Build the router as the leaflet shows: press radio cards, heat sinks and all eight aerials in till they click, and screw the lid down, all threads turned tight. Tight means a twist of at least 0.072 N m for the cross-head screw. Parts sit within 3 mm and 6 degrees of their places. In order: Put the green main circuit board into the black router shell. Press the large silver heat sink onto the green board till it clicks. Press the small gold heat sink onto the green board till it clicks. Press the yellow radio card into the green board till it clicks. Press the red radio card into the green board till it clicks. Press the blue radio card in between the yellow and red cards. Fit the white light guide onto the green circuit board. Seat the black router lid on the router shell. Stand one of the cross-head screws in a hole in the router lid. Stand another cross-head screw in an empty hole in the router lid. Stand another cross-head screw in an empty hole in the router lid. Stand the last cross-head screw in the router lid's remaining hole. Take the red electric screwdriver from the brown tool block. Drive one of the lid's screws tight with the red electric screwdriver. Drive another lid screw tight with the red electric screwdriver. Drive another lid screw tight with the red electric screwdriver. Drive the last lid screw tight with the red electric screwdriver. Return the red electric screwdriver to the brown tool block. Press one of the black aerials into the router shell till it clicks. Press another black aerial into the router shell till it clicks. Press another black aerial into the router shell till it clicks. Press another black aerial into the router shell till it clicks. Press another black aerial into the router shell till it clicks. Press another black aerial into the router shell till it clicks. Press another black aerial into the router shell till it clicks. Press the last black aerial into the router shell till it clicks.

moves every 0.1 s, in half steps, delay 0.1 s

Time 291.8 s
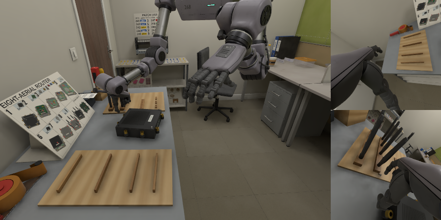C528 R436610471506600499528500596038t516511615i524584619m505543574r489540566l473538560e488542495 L535545362500600500582500558096t515537607i529368604m505367605r481367601l455375582e592545427

R503504508500504500500t500505493i500495493
R502504510499504502500t500505496i500495493
R502504510501504503500t500505498i500495495
R502504510501506503500t500504500i500495498
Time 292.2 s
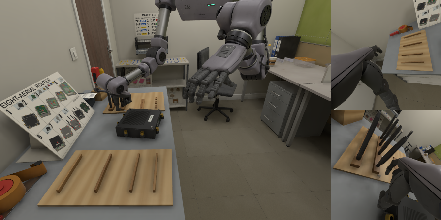C528 R437611473505600499531499595029t516517608i524577610m505543574r489540566l473538560e488543497 L535545362500600500582500558096t515537607i529368604m505367605r481367601l455375582e592545427

R500502509t500505500i500495500
R502504510500504500500t500505500i500495500
R502506510502504501500i500495500
R502504510501504503500i500495500
